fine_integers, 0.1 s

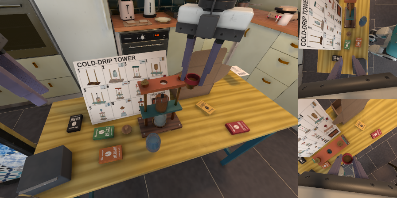R 450 -75 313, -1 0 -100, -36 -93 1, 41. L 342 336 294, 12 -17 -98, -83 -56 -1, 38. Base. Head 8 46. Camera 150 11 521, 69 10 -72, 14 -99 0
45041,-7524,31296,30829,-5756,-109,4088,34206,33566,29414,26830,-14158,2904,3827,0,0,0,1391,8030

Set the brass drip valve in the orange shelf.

46672,-3212,32943,30861,-5755,-60,3757,34206,33569,29417,26819,-14151,2912,3827,2,0,0,1374,8028
